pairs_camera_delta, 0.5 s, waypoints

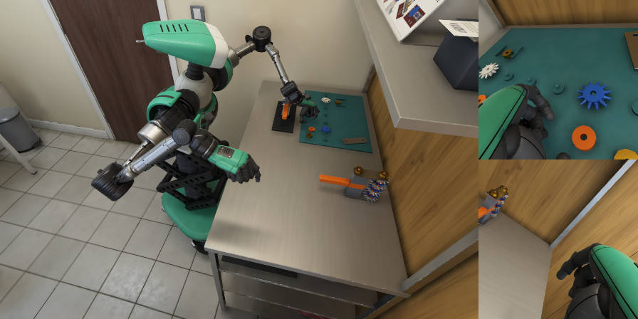R 18 56 732, 31 72 62, 91 -2 -42, 39, tips 15 10 125, 16 84 126, 7 44 74, -10 40 66, -21 39 59. L 359 -192 1268, 16 86 48, -85 37 -37, 27, tips 16 -18 106, 16 -76 107, 6 -44 74, -10 -40 66, -22 -39 60. Base. Camera 815, -1 -70 -71

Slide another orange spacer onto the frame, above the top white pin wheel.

R: position x=+0 y=+0 z=+0 grip=+1 thumb thumb_x=+0 thumb_y=+0 thumb_z=+0 index index_x=+0 index_y=+0 index_z=+0 middle middle_x=+0 middle_y=+0 middle_z=+0 ring ring_x=+0 ring_y=+0 ring_z=+0 little little_x=+0 little_y=+0 little_z=+0 | L: position x=+16 y=+44 z=+9 rotation rx=+0.4 ry=-5.4 rz=-5.6 grip=+1 thumb thumb_x=+0 thumb_y=+0 thumb_z=+0 index index_x=+0 index_y=+0 index_z=+0 middle middle_x=+0 middle_y=+0 middle_z=+0 ring ring_x=+0 ring_y=+0 ring_z=+0 little little_x=+0 little_y=+0 little_z=-1 | base forward=+0 left=+0 turn_left=+0.0
